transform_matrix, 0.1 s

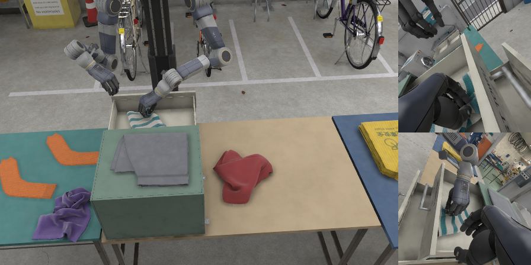R 384 -220 1152, 4 8 -100, 42 90 9, 31, tips 15 24 124, 21 70 125, 4 70 126, -13 70 121, -28 71 110. L 411 -62 1022, 2 -11 -99, -13 99 -11, 4, tips 15 -41 122, 20 -59 124, 4 -60 124, -12 -57 122, -28 -58 109. Base. Camera 1725 131 2181, -70 3 -71, 6 100 -2
right matrix: -0.905 0.425 0.038 0.384 0.426 0.901 0.076 -0.220 -0.002 0.085 -0.996 1.152; gripper: 0.031; thumb: 0.015 0.024 0.124; index: 0.021 0.070 0.125; middle: 0.004 0.070 0.126; ring: -0.013 0.070 0.121; little: -0.028 0.071 0.110
left matrix: -0.992 -0.126 0.018 0.411 -0.127 0.986 -0.110 -0.062 -0.004 -0.112 -0.994 1.022; gripper: 0.004; thumb: 0.015 -0.041 0.122; index: 0.020 -0.059 0.124; middle: 0.004 -0.060 0.124; ring: -0.012 -0.057 0.122; little: -0.028 -0.058 0.109
base: 0.000 0.000 0.000

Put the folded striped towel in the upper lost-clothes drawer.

right matrix: -0.905 0.425 0.038 0.385 0.426 0.901 0.076 -0.220 -0.002 0.085 -0.996 1.152; thumb: 0.015 0.023 0.124; middle: 0.004 0.071 0.125; ring: -0.013 0.071 0.121
left matrix: -0.992 -0.125 0.017 0.411 -0.127 0.986 -0.109 -0.061 -0.003 -0.110 -0.994 1.019; gripper: 0.000; thumb: 0.016 -0.046 0.120; index: 0.020 -0.055 0.123; middle: 0.004 -0.058 0.123
